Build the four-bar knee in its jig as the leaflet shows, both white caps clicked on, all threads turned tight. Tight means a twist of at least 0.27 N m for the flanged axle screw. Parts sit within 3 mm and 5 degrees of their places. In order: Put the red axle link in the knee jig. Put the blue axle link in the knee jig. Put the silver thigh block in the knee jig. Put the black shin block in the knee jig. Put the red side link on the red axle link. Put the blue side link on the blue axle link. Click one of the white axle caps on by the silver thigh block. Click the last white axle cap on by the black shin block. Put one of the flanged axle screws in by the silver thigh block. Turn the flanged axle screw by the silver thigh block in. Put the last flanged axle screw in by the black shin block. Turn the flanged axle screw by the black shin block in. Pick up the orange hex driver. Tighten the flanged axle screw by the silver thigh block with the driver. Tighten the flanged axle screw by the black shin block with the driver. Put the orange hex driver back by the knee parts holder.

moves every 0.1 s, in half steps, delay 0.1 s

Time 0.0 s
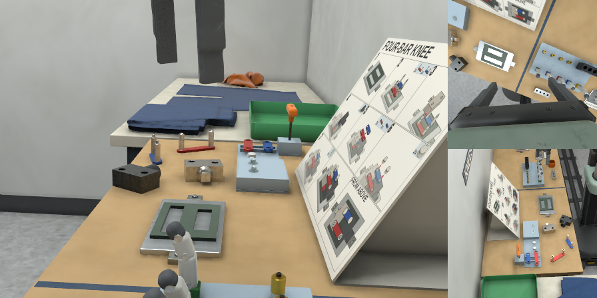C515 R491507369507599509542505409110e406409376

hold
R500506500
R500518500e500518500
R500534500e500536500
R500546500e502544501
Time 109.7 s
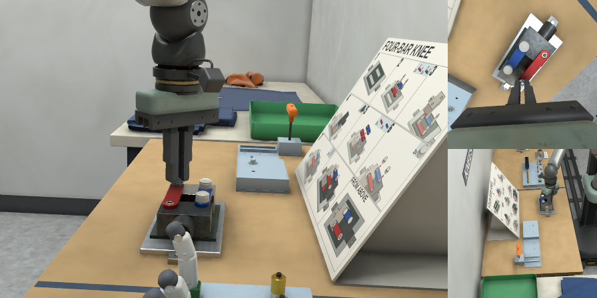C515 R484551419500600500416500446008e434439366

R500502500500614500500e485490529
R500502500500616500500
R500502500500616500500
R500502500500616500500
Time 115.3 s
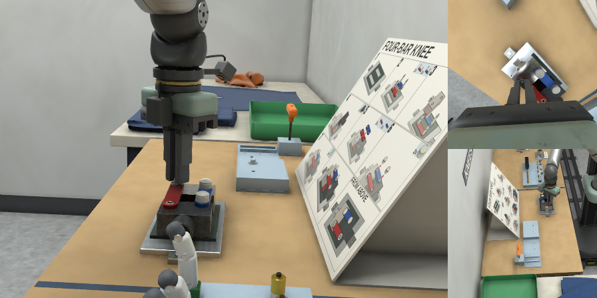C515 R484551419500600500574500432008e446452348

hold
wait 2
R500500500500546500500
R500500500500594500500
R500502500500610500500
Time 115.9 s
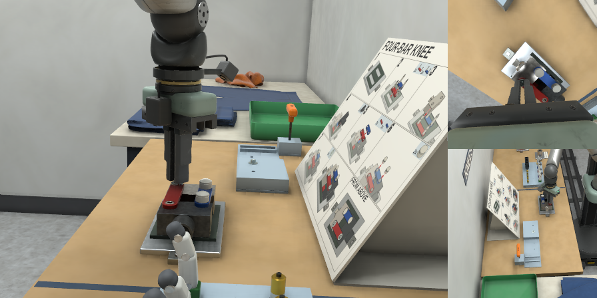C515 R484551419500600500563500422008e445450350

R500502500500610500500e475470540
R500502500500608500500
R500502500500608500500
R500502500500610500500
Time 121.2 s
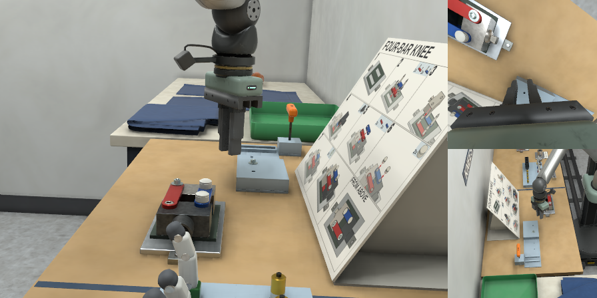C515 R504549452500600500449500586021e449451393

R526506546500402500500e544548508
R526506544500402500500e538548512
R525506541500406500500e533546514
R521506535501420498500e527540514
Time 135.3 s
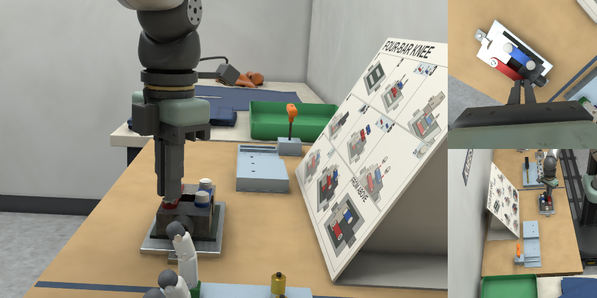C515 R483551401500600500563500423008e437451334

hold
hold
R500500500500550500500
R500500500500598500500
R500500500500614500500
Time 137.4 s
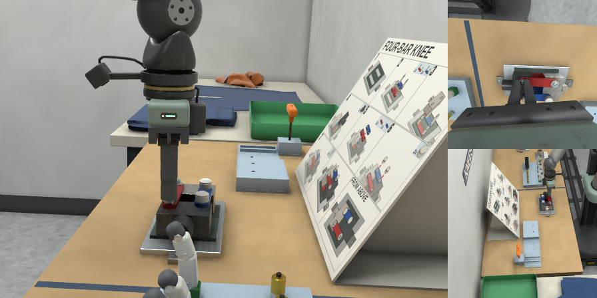C515 R483551401501600500501500600008e421433371

R500500500500616500500e497498514
R500500500500616500500
R500500500501616498500
R500500500501616498500
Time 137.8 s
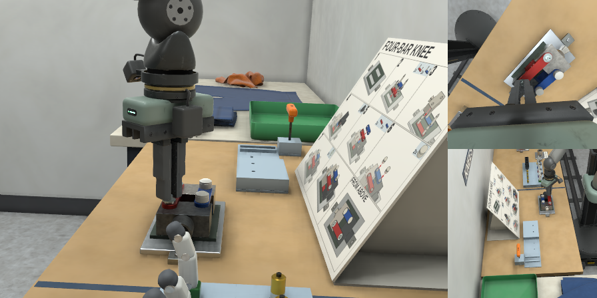C515 R483551401500600500571500570008e421432375

R500500500500616500500
R500500500500616500500e498500510
R500500500501616498500
R500500500501616498500
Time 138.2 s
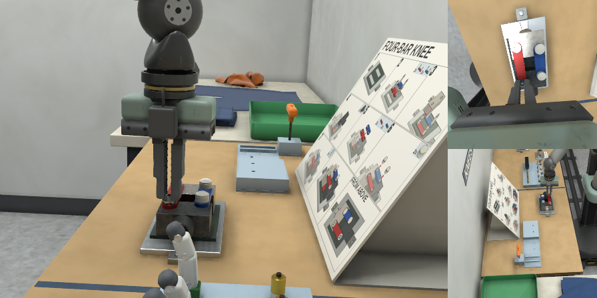C515 R483551401500600500597500478008e419432379

R500500500500608500500
R500500500500570500500
R500500500500528500510
R500500500500508500500
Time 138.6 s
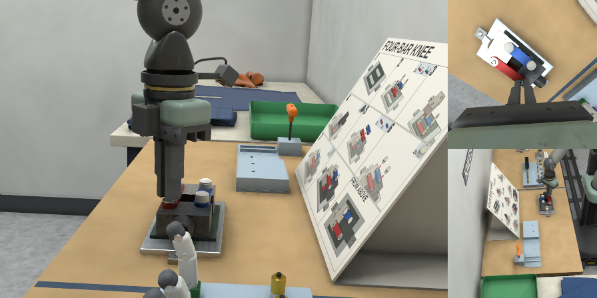C515 R483551401500600500564500423013e419432382

R500500500500494500500
R500500500500450500500
R500500500500406500500e504500482
R500502500500386500500
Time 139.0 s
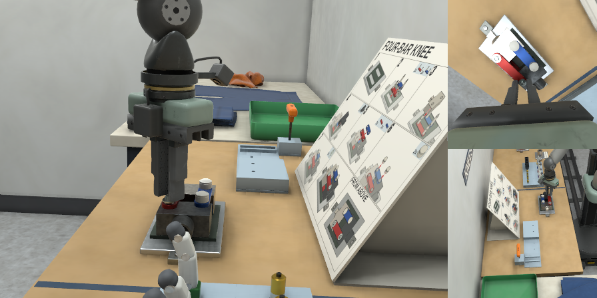C515 R483551401500600500581500441018e419432381

R500500500500384500500
R500500500500384500500
R500500500500384500500
R500500500500384500500e507502481
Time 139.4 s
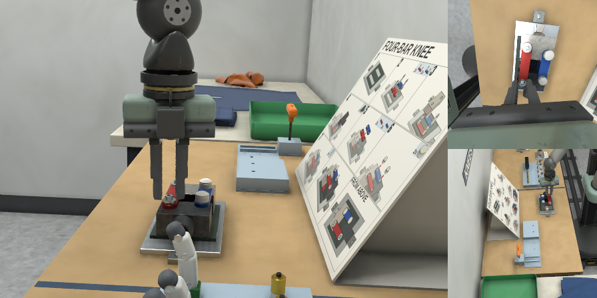C515 R483551401500600500597500526018e420432378

R500500500498384499500
R501500498498386499500
R499500502499384502500
R500500500499384502500e508504477
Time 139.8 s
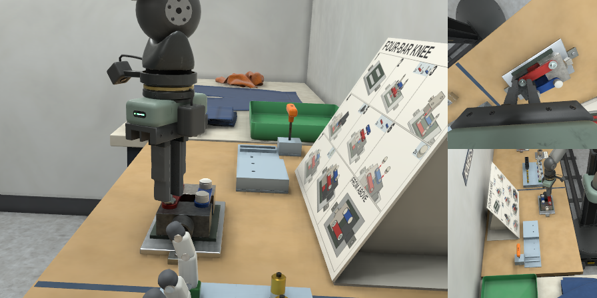C515 R483551401501600500550500586018e420432375

R500500500500384500500
R500500500500384500500
R500500500500384500500e509506476
R500500500500384500500
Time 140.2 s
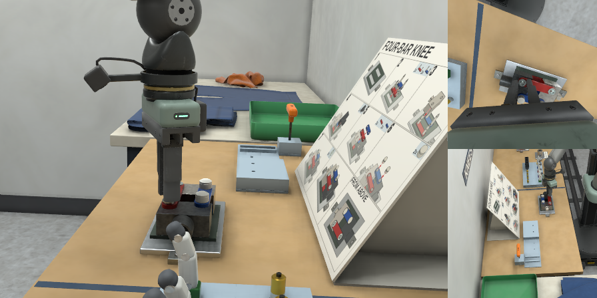C515 R483551401501600500454500589018e422433370

R500500500498384499500
R500500500498384499500e512508473
R500500500499384502500
R501500498499384502500
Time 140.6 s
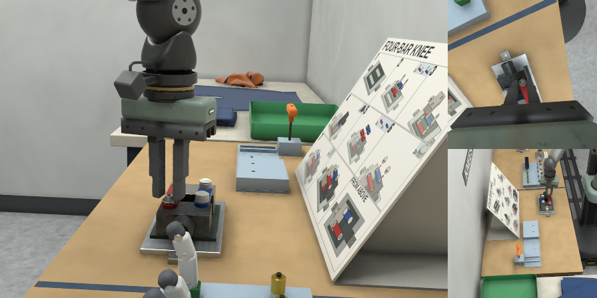C515 R483551401501600500402501519018e424434364

R500502500500384500500e514514462
R500500500500384500500
R500500500500386500500e517520455
R499500502500384500500
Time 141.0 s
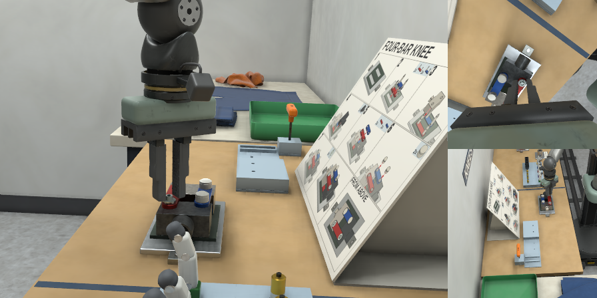C515 R483551401500600500424500435018e427437356

R500500500500384500500
R500500500500384500500e525532445
R500500500500386500500
R500502500500386500500
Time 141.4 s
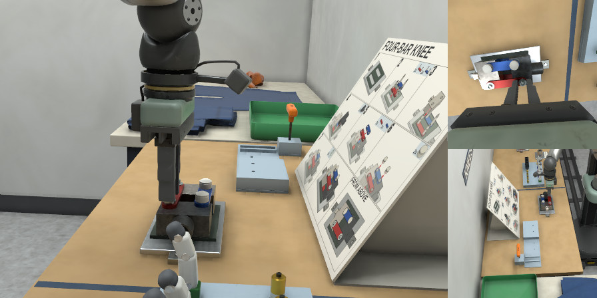C515 R483551401500600500502500400018e432443345

R500502500500392500500
R501500498500430500500
R500500500500472500482
hold
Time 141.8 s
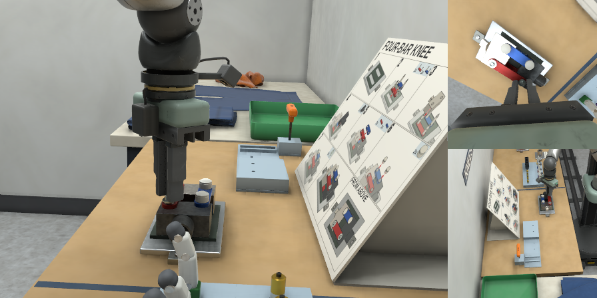C515 R484551401501600500562500422015e437451335

hold
hold
R500500500500500500500
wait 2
R500500500500550500500
R500500500500600500500e480464542
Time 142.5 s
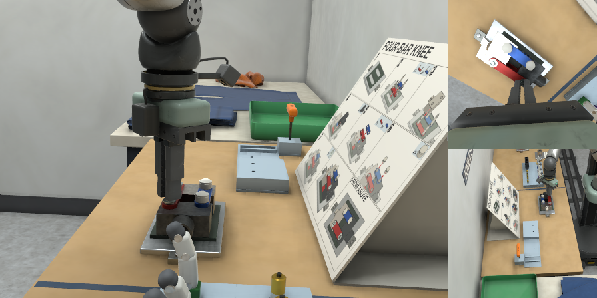C515 R483551401500600500559500419008e437451335

R499502502500614500500
R500502500500614500500
R500502500500616500500
R500502500500616500500
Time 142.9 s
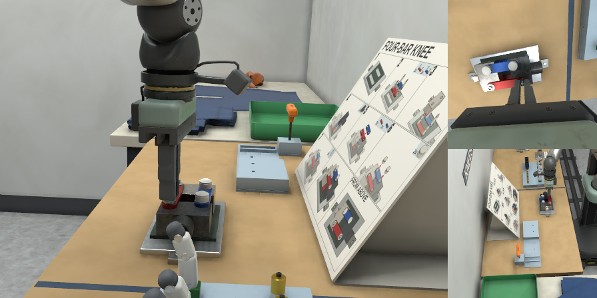C515 R483551401500600500476500403008e432443345

R500502500500616500500e480478548
R500502500500616500500
R500502500500616500500
R500502500500616500500e488486538
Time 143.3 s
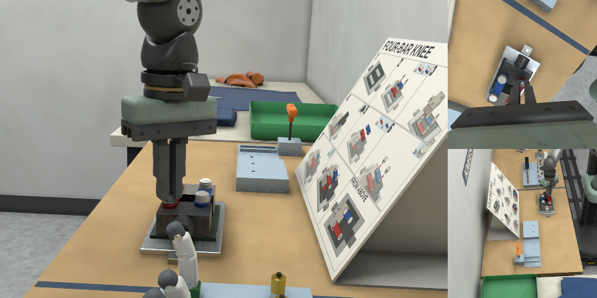C515 R483551401500600500409500459008e427437357

R500502500500616500500
R500502500500616500500
R500502500500616500500e490494528
R500502500500616500500
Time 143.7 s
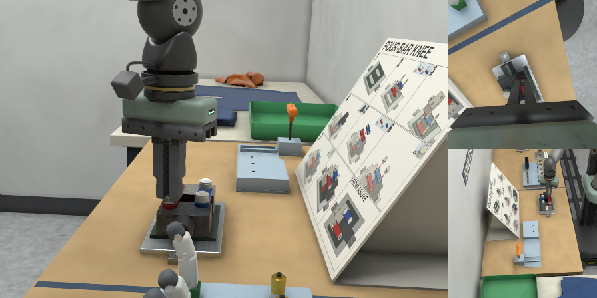C515 R483551401500600500411500545008e424434365

R500502500500614500500
R500502500500614500500e495494519
R500502500500616500500
R500502500500616500500
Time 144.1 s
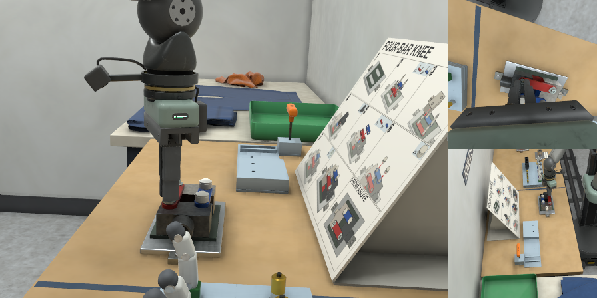C515 R483551401500600500479500598008e422433370

R500502500500616500500
R500502500501616498500e495498513
R500502500501616498500
R500502500500616500500
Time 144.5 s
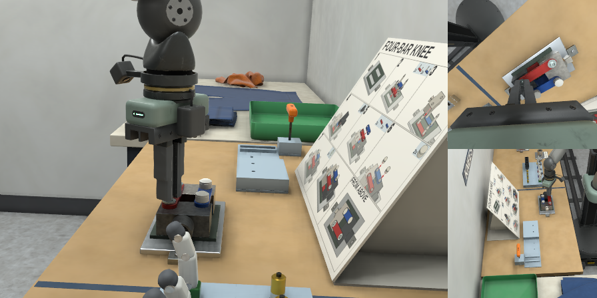C515 R483551401500600500554500584008e421432374

R500502500500614500500
R500502500500614500500
R500502500500616500500e497500509
R500502500500616500500
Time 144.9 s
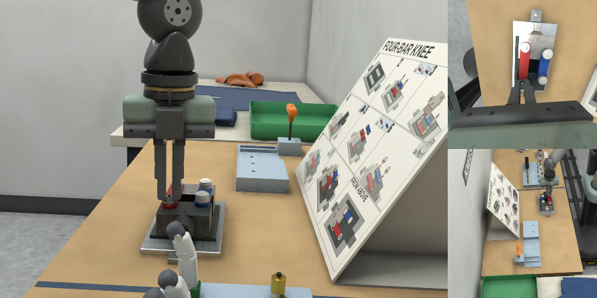C515 R483551401500600500599500511008e420432379

R500502500501616498500
R500502500500608500500
R500502500500570500500
R500502500500528500510
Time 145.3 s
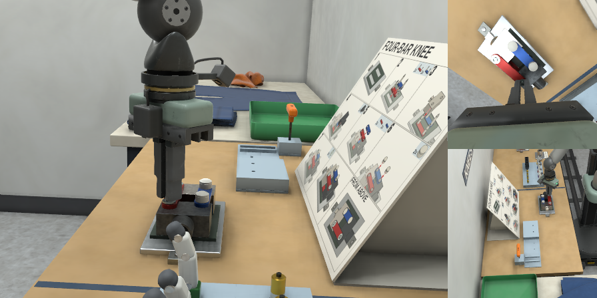C515 R483551401500600500568500427008e419432381

R500502500500508500500
hold
hold
R500498500500492500500
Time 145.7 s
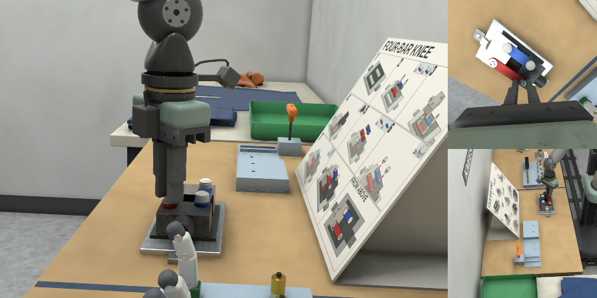C515 R483551401500600500563500422018e419432382

R500500500500450500500
R500500500500406500500e504500484
R500500500500388500500
R500500500500384500500
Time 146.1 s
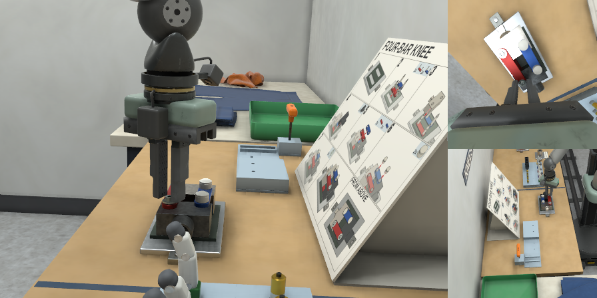C515 R483551401500600500587500451018e419432380

R500500500500384500500
R500500500500384500500e507500481
R500500500500384500500
R500500500500384500500
